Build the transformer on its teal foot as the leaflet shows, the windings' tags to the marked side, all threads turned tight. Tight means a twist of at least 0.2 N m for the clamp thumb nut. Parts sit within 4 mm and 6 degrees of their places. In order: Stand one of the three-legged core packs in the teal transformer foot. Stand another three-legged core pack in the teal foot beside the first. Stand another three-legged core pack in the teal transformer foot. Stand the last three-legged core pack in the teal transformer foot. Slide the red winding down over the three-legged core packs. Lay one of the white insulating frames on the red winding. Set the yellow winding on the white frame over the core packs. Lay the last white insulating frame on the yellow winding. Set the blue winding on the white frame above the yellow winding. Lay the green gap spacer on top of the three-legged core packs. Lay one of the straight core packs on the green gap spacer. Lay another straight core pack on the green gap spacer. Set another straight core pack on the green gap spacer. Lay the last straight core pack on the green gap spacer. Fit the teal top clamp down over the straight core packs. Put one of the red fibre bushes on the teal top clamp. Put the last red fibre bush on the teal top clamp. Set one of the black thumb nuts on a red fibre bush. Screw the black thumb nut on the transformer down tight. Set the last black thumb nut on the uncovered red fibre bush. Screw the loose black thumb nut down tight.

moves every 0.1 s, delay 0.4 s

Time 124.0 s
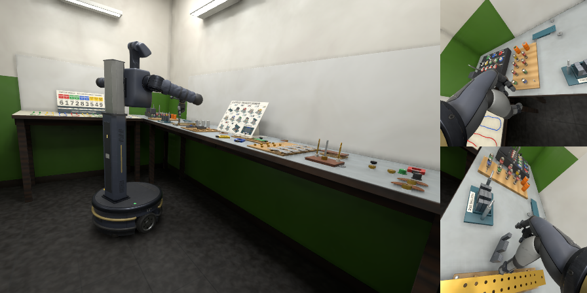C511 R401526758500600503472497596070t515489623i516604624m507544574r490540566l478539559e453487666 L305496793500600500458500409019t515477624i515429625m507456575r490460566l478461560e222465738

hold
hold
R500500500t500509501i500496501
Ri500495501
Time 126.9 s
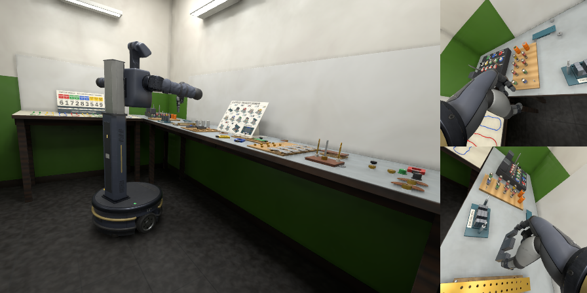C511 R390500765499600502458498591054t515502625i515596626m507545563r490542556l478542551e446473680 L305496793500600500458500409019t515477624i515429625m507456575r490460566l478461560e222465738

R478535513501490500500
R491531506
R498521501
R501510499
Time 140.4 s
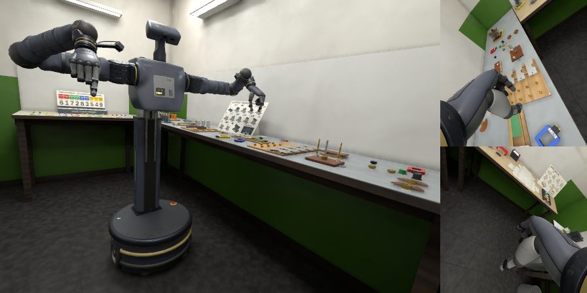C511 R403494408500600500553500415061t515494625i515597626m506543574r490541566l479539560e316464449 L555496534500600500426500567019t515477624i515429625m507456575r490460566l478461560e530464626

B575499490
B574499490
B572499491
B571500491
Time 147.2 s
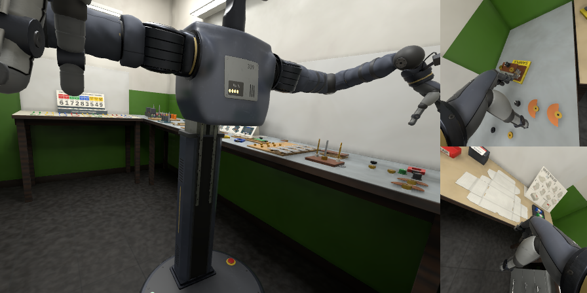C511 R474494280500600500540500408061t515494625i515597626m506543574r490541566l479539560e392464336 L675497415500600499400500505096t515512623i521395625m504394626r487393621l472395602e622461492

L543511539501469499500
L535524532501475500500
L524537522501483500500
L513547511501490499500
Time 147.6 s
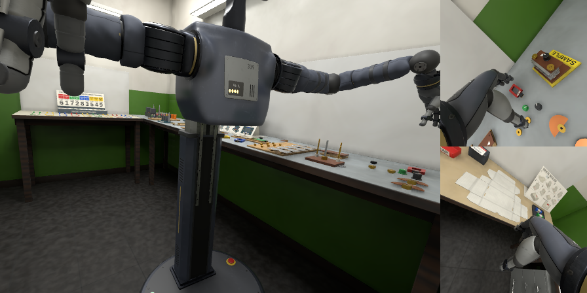C511 R474494280500600500540500408061t515494625i515597626m506543574r490541566l479539560e392464336 L693497432500600500408500461096t515512623i521395625m504394626r487393621l472395602e625462487

L505544504
L501531501
L500516500500500500500
L500506500
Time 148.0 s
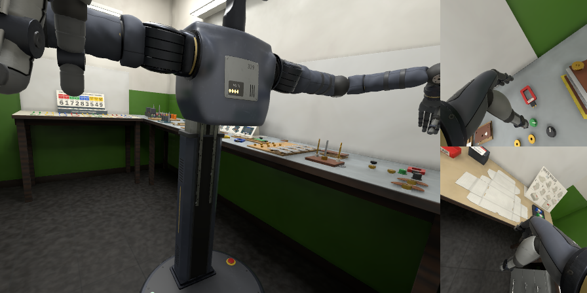C511 R474494280500600500540500408061t515494625i515597626m506543574r490541566l479539560e392464336 L707511444500600501426500432096t515512623i521395625m504394626r487393621l472395602e628465482

hold
hold
hold
hold
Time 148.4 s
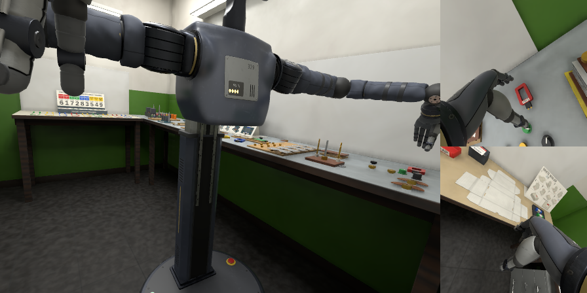C511 R474494280500600500540500408061t515494625i515597626m506543574r490541566l479539560e392464336 L707520445500600501427501432096t515512623i521395625m504394626r487393621l472395602e628466481

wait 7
L502501505
L504503511
L507512518500499500500
L509522522
L508532517
L504536509
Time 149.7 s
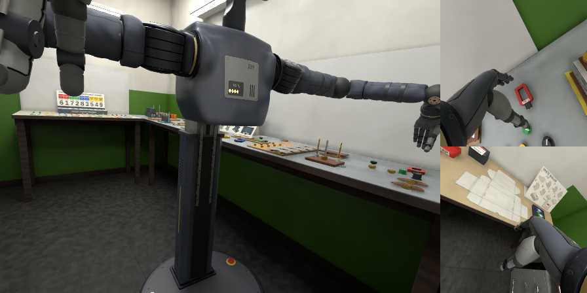C511 R474494280500600500540500408061t515494625i515597626m506543574r490541566l479539560e392464336 L708521447500600501427501432096t515512623i521395625m504394626r487393621l472395602e628466482

L501529503
L500517501
L500507500
L499502500
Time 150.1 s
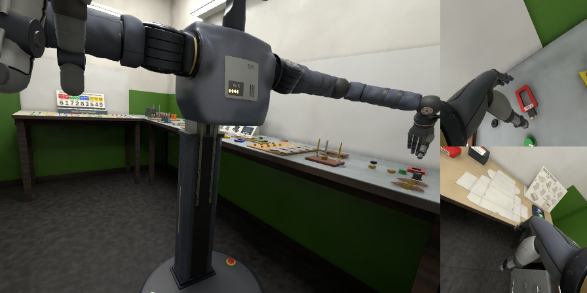C511 R474494280500600500540500408061t515494625i515597626m506543574r490541566l479539560e392464336 L711533453500600501427501431096t515512623i521395625m504394626r487393621l472395602e628467482

hold
L500500500
hold
hold
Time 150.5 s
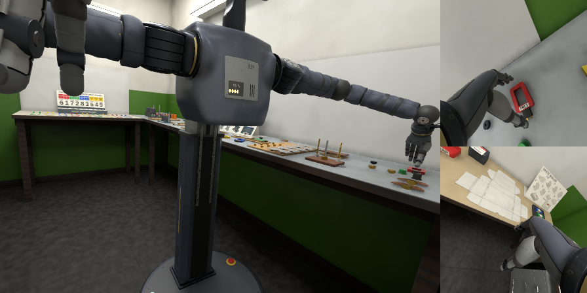C511 R474494280500600500540500408061t515494625i515597626m506543574r490541566l479539560e392464336 L711538454500600501427501431096t515512623i521395625m504394626r487393621l472395602e628468481

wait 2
L500506500
L500513500
L500517500
L500516501
L499509501
L499503500500500499500
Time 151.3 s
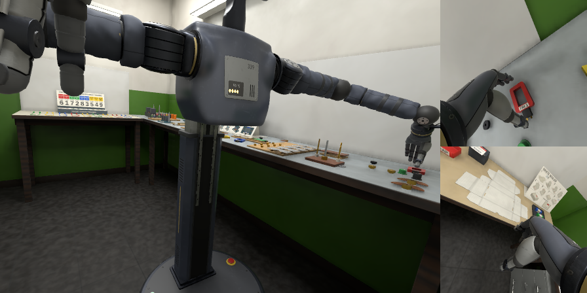C511 R474494280500600500540500408061t515494625i515597626m506543574r490541566l479539560e392464336 L711540454500600501427501431096t515512623i521395625m504394626r487393621l472395602e629469480

hold
Lt500490502i500504501m500504500r500505500l500503502
Li500505501m500505500r500506500l500504502
Lt500491501r500505500
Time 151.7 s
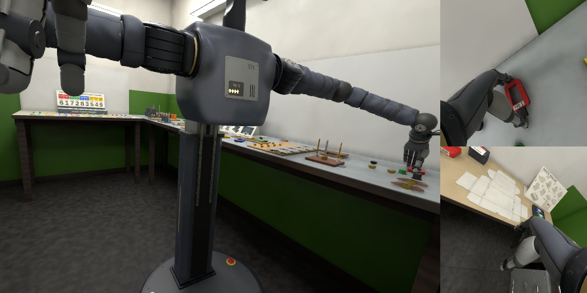C511 R474494280500600500540500408061t515494625i515597626m506543574r490541566l479539560e392464336 L711545454500600501427501431096t515512623i521395625m504394626r487393621l472395602e629470480

Lt500498501i500497499m500505500r500506500l500502501
Lm500505500r500506500
Lm500505500r500506500
Lm500499500r500501500l500501501
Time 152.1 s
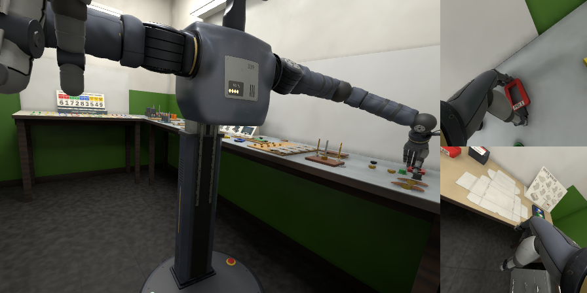C511 R474494280500600500540500408061t515494625i515597626m506543574r490541566l479539560e392464336 L711545454501600501427501431094t515507624i521399626m504397625r487398621l472399604e629470480

Lt500490502i500502501m500501500r500499500l500503502
Lt500481502i500506501m500503500
Lt500477502i500509502m500507500
Li500510502m500508500
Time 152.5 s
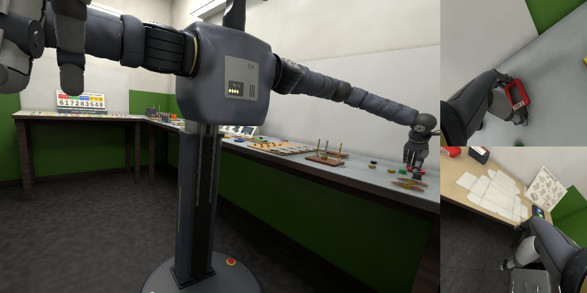C511 R474494280500600500540500408061t515494625i515597626m506543574r490541566l479539560e392464336 L711545454501600501427501431093t515508624i521398626m504401625r487405621l472400604e629470480

Li500511503m500510501r500505501l500501501
hold
hold
L500495500m500509500
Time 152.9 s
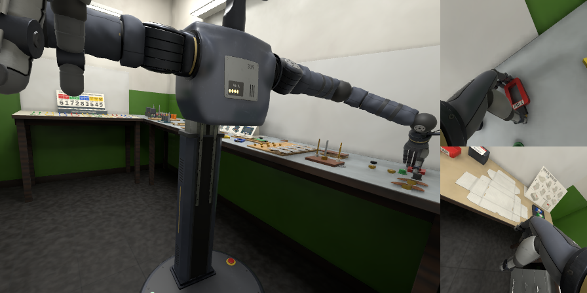C511 R474494280500600500540500408061t515494625i515597626m506543574r490541566l479539560e392464336 L711545454501600501427501431090t515503625i521398625m504399625r487403621l472403606e629470480

L500489500
L500478500
L500468501
L500454501
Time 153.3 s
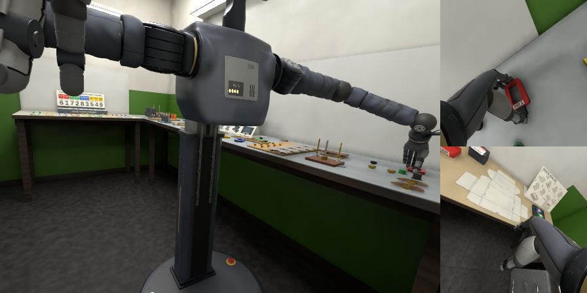C511 R474494280500600500540500408061t515494625i515597626m506543574r490541566l479539560e392464336 L711543454501600501427501431090t515505625i521399626m504401626r487405622l472405607e629469480

L500443500
L500436500
L498436499500501500500
L493442495500506501500
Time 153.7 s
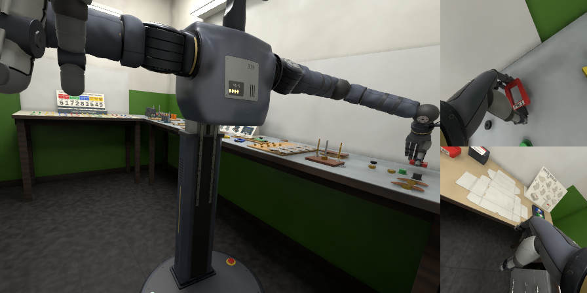C511 R474494280500600500540500408061t515494625i515597626m506543574r490541566l479539560e392464336 L711531454501600501427501431090t515505625i521400626m504401625r487405622l472405607e628466483

L487451489500512501500
L479465481499520500500
L471479475499527500500
L467491472500531500500e482491524
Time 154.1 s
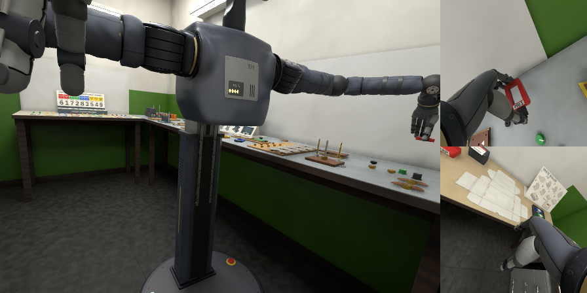C511 R474494280500600500540500408061t515494625i515597626m506543574r490541566l479539560e392464336 L709502452501600501423501436090t515505625i521400626m504401625r487405622l472405607e626463485

L465498471500533501500
L465501470499533501500t498479501r501502500
L465501470499533501500
L465500469499533501500
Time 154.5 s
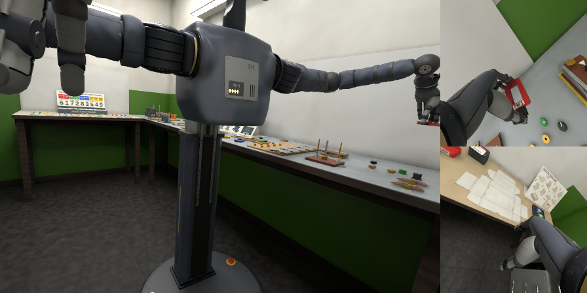C511 R474494280500600500540500408061t515494625i515597626m506543574r490541566l479539560e392464336 L699494444501600500406501465090t515505625i521400626m504401625r487405622l472405607e620459494

L465500469500533501500
L466500470500532501500t501478502i499509502
L468500471499531501500
L472500475499527501500
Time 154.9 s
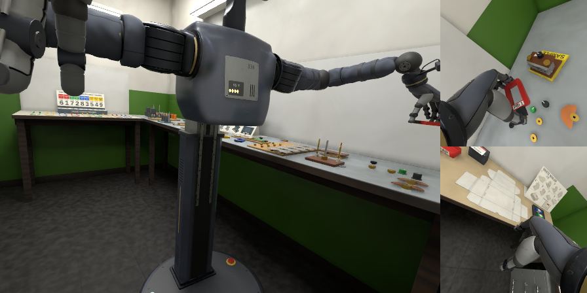C511 R474494280500600500540500408061t515494625i515597626m506543574r490541566l479539560e392464336 L682494429500600500402500519090t513505624i521400626m504401625r487405622l472405607e614456501

L477500480499522500500
L484499486499515500500
L491499492500509500500
L496500496500504501500
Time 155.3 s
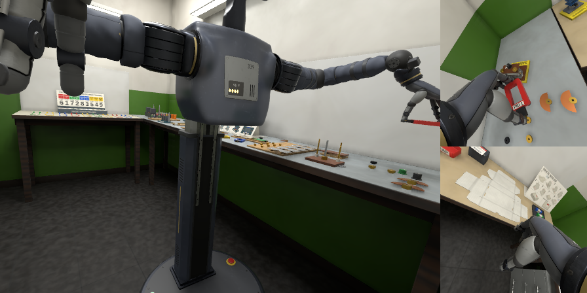C511 R474494280500600500540500408061t515494625i515597626m506543574r490541566l479539560e392464336 L670494419500600500416500555090t514505624i521400626m504401625r487405622l472405607e611456503

hold
hold
hold
Lt502478502m500507500 B499500500
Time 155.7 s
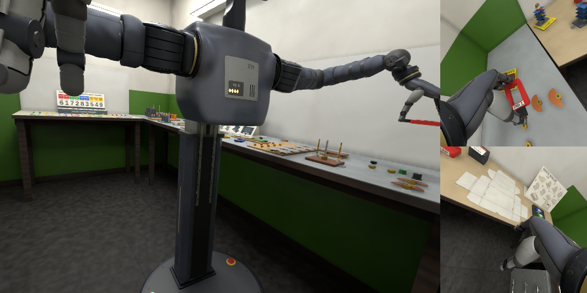C511 R474494280500600500540500408061t515494625i515597626m506543574r490541566l479539560e392464336 L665494415500600500426500568090t514505624i521400626m504401625r487405622l472405607e612456503

B495500502
B490500504
B484500506
B478500508
B472500511
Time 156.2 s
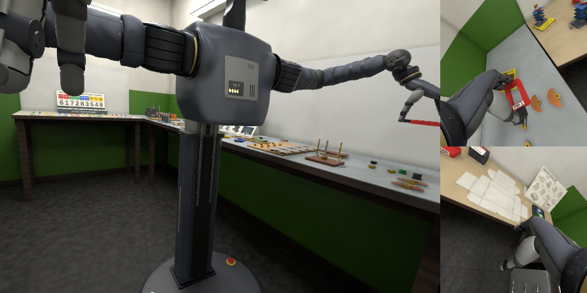C511 R474494280500600500540500408061t515494625i515597626m506543574r490541566l479539560e392464337 L665494415499600500426499567090t514505624i521400626m504401625r487405622l472405607e611456504

B468500513
B463499514
L499499501 B458499516
B453499517
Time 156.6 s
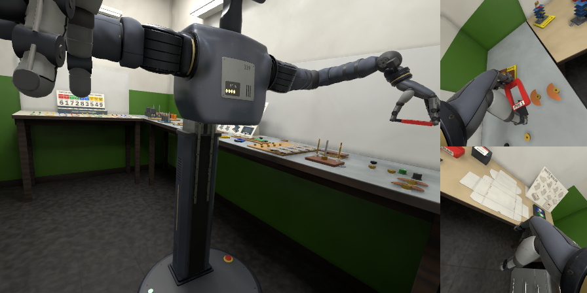C511 R472494286500600500542500409061t515494625i515597626m506543574r490541566l479539560e389464342 L661494425499600500425499566090t515505624i521400626m504401625r487405622l472405607e605456514

B449499517
B445499519
B441499521
L499499501 B438499523
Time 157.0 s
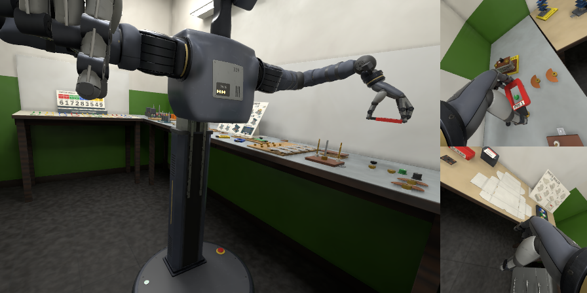C511 R470494299500600500546500411061t515494625i515597626m506543574r490541566l479539560e384464351 L652494446499600500422499562090t515505624i521400626m504401625r487405622l472405607e591456533

B435499524
B433498525
R500500500 B430498526
Lt499478502r500501500 B428498526
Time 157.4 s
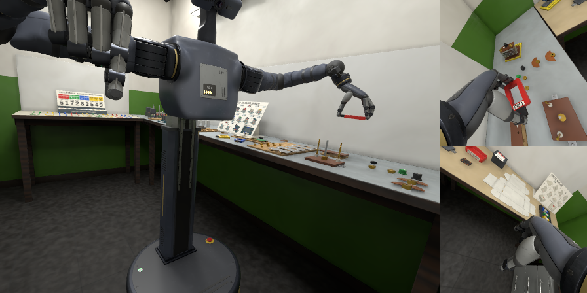C511 R464494320500600500552500415061t515494625i515597626m506543574r490541566l479539560e375464365 L635494480499600500418499557090t515505624i521400626m504401625r487405622l472405607e570456560

B426498525
B426498526
B425498526
B425498527
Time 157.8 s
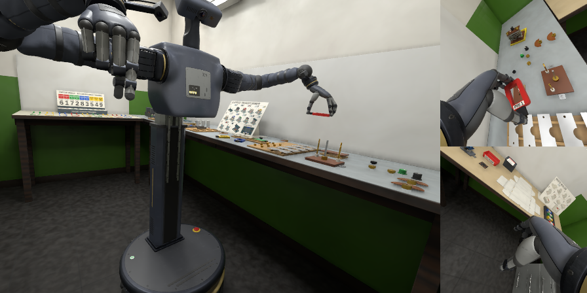C511 R457494340500600500558500418061t515494625i515597626m506543574r490541566l479539560e364464380 L617494511499600500414499551090t515505624i521400626m504401625r487405622l472405607e543456590

B425498527
B425498527
B426498526
B428498526
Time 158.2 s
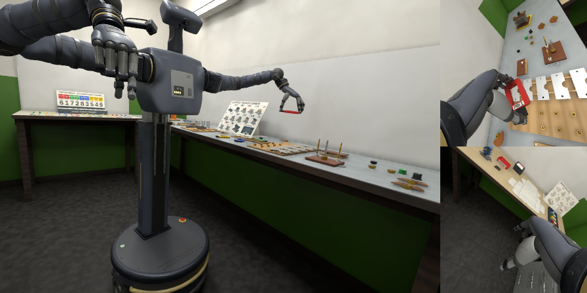C511 R445494367500600500565500424061t515494625i515597626m506543574r490541566l479539560e350464396 L588494551499600500410499543090t514505624i521400626m504401625r487405622l472405607e512456620

B430498525
B432498524
B435498523
Lt501478502 B438498522
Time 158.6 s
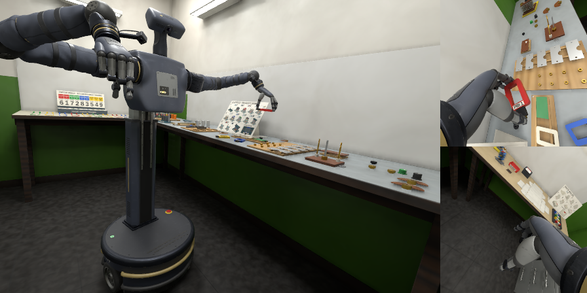C511 R432494389500600500571500430061t515494625i515597626m506543574r490541566l479539560e335464411 L560494585499600499407500536090t514505624i521400626m504401625r487405622l472405607e478456647

B441499521
B444499519
B449499518
R499500499 B453499518
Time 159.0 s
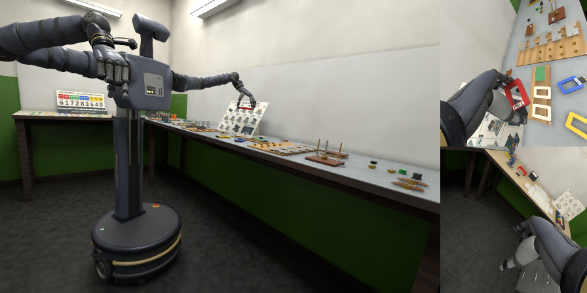C511 R419494408500600500576500435061t515494625i515597626m506543574r490541566l479539560e322464423 L533494613499600499404500529090t514505624i521400626m504401625r487405622l472405607e447456668

L501500499 B458499515
B462499513
B467499511
B472499509
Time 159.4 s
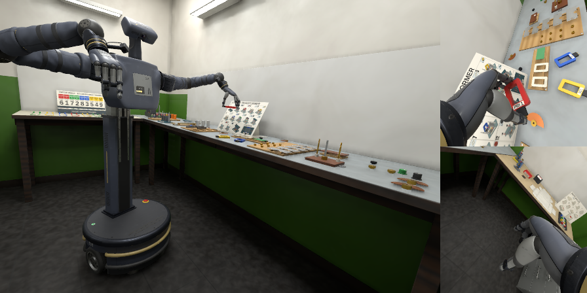C511 R408494422500600500579499439061t515494625i515597626m506543574r490541566l479539560e309464431 L510494633500600499403500523090t514505624i521400626m504401625r487405622l472405607e421456684

L501500499 B478500507
B483500505
B489500504
B495500504
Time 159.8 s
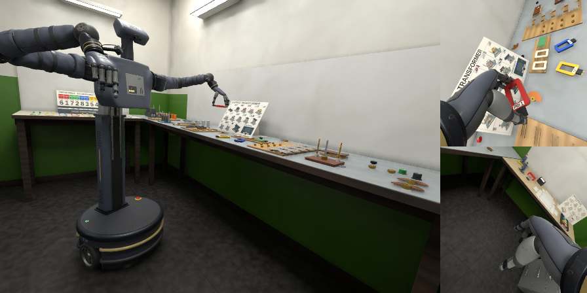C511 R401494430500600500582499442061t515494625i515597626m506543574r490541566l479539560e301464437 L496494644500600499402500520090t514505624i521400626m504401625r487405622l472405607e403456693

B499500506
B500500514
B500500525
R501500501 L499499502 B500500537
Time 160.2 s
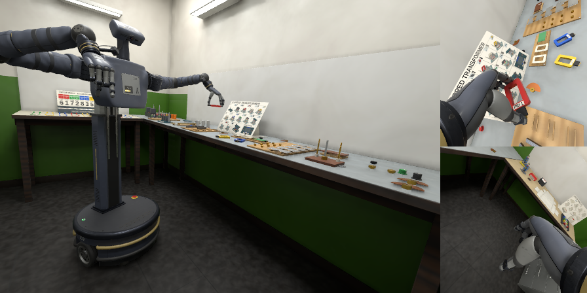C511 R396494434501600500582499443061t515494625i515597626m506543574r490541566l479539560e298464439 L489494649500600499402500519090t514505624i521400626m504401625r487405622l472405607e398456696

R501499502 B500500547
Lt502478502 B500500556
L500500501 B500500563
R500500500 B500500570
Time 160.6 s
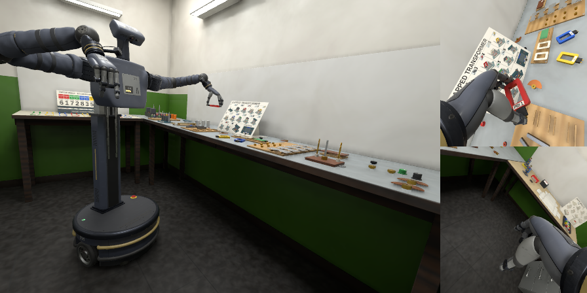C511 R404494436500600500585500447061t515494625i515597626m506543574r490541566l479539560e307464436 L486494656499600500401499514090t514505624i521400626m504401625r487405622l472405607e390456699

B500500575
R500500501 B500500578
L499499500 B500500579
R500500500 L499499500 B500500579
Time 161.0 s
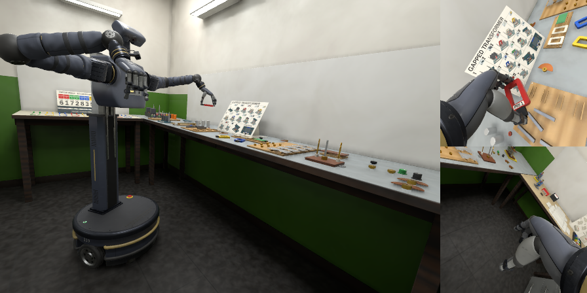C511 R430494452500600500594500465061t515494625i515597626m506543574r490541566l479539560e333464432 L466494684499600499400499494090t515505624i521400626m504401625r487405622l472405607e365456706

B500500577
B501500573
B501500568
Lt500478502r501501500 B500500560
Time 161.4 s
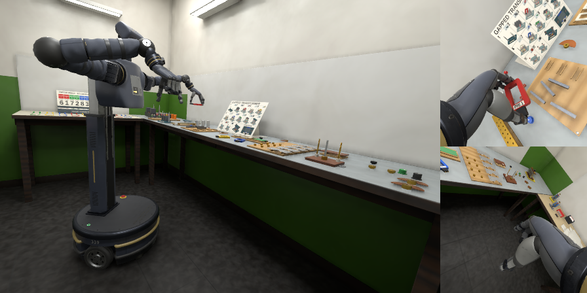C511 R453494474500600500599500485061t515494625i515597626m506543574r490541566l479539560e366464435 L440494707500600499404499474090t515505624i521400626m504401625r487405622l472405607e333456708

R500500499 L501500499 B500500551
B500500541
R499500498 L501499499 B500500531
B500500520
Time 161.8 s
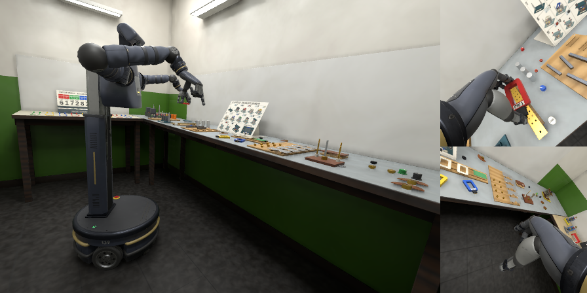C511 R473494503500600500600500508061t515494625i515597626m506543574r490541566l479539560e394464443 L406494727500600499412499452090t515505624i521400626m504401625r487405622l472405607e306456704

L501499499
R500500499 L501499499
hold
R500500499 Lt499478502m501508501
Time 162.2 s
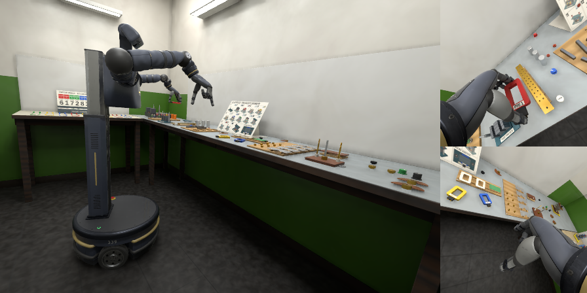C511 R478494515500600500598500518061t515494625i515597626m506543574r490541566l479539560e406464449 L392494732500600499417500444090t515505624i521400626m504401625r488405622l472405607e293456700

L500500500
hold
hold
hold
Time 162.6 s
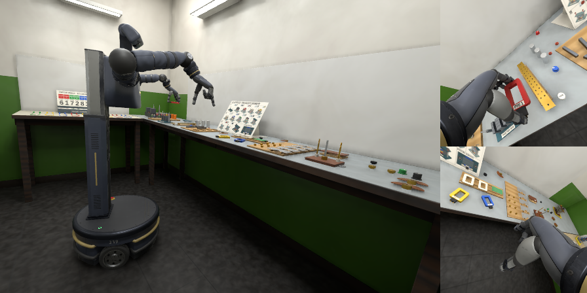C511 R479494516500600500598500518061t515494625i515597626m506543574r490541566l479539560e406464449 L391494733500600499418500443090t515505624i521400626m504401625r488405622l472405607e293456701

L496499505500499500500
L491499511
L483500521500497500500
L476500531500496500500
L469500541500494500500
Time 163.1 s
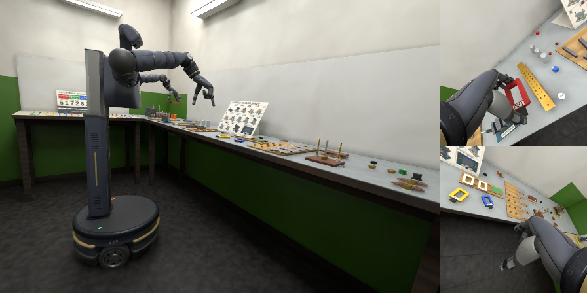C511 R479494516500600500598500518061t515494625i515597626m506543574r490541566l479539560e406464449 L391494733500600499417499443090t514505624i521400626m504401626r488405622l472405607e293456700

L464500547501493500500
L462502549501493500500
L462506548501494499500t501478502m500508500e498503499
L466517544501494499500e500506501
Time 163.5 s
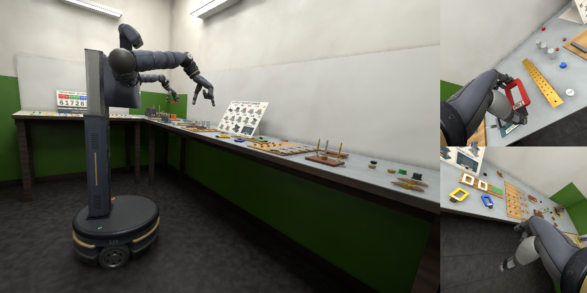C511 R479494516500600500598500518061t515494625i515597626m506543574r490541566l479539560e406464449 L381494746500600499421499438090t514505624i521400626m504401626r488405622l472405607e290454698

L472529536501495500500
L482537524501497500500
L490539512500498500500
L496530504
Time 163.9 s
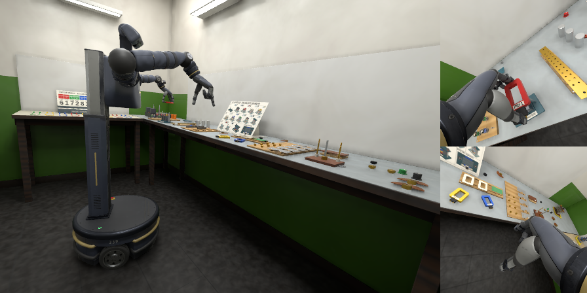C511 R479494516500600500598500518061t515494625i515597626m506543574r490541566l479539560e406464449 L367496764501600500427501432090t514505624i521400626m504401626r488405622l472405607e288455697

L499519500
L500509499
hold
hold
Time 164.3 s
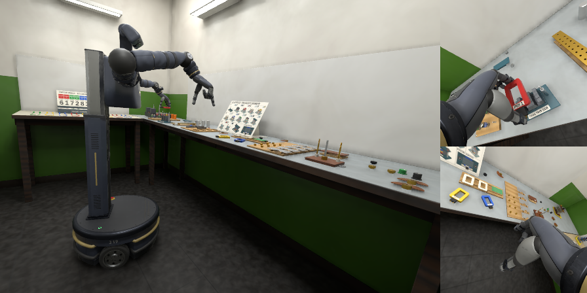C511 R479494516500600500598500518061t515494625i515597626m506543574r490541566l479539560e406464449 L360513774501600500430500429090t514505624i521400626m504401626r488405622l472405607e290457698

Lt502478502r500501500
hold
hold
hold
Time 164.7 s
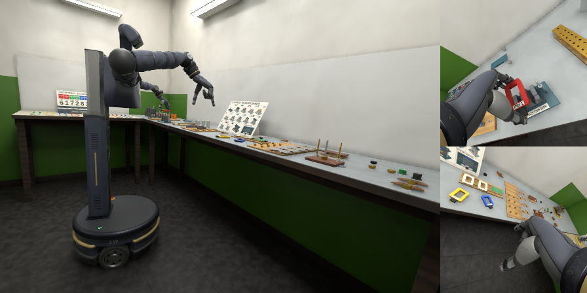C511 R479494516500600500598500518061t515494625i515597626m506543574r490541566l479539560e406464449 L360515774501600500430501429090t514505624i521400626m504401626r488405622l472405607e290457698

L501498501500500498500
L501498502500500496500
L500505502
L500513501500500498500
L501521500
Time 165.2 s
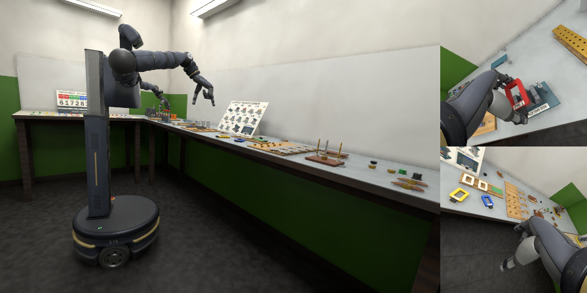C511 R479494516500600500598500518061t515494625i515597626m506543574r490541566l479539560e406464449 L360515774501600500430501429090t515505624i521400626m504401626r487405622l472405607e290457698

L500525500
L500522500t500478502
L500515500
L500509500
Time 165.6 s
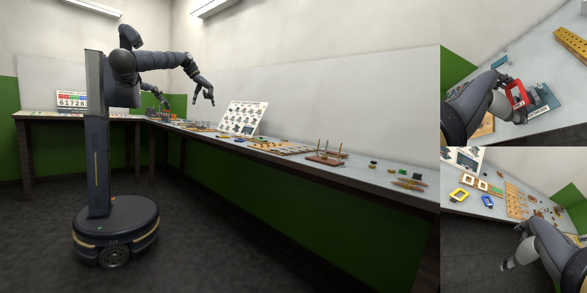C511 R479494516500600500598500518061t515494625i515597626m506543574r490541566l479539560e406464449 L361520774506600500430504429090t515505624i521400626m504401626r487405622l472405607e290458698

L499507499
hold
hold
L500500500
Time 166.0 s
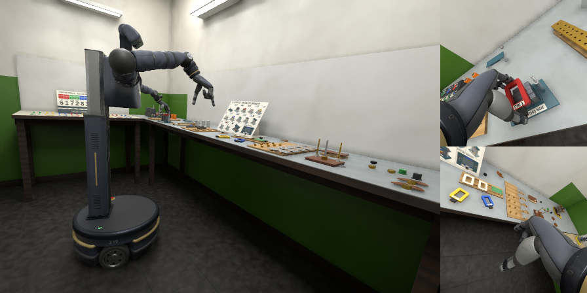C511 R479494516500600500598500518061t515494625i515597626m506543574r490541566l479539560e406464449 L361528774506600500430504429090t515505624i521400626m504401626r487405622l472405607e291459700

hold
L500501500
L500505500
L500510500500500501500
L501516500
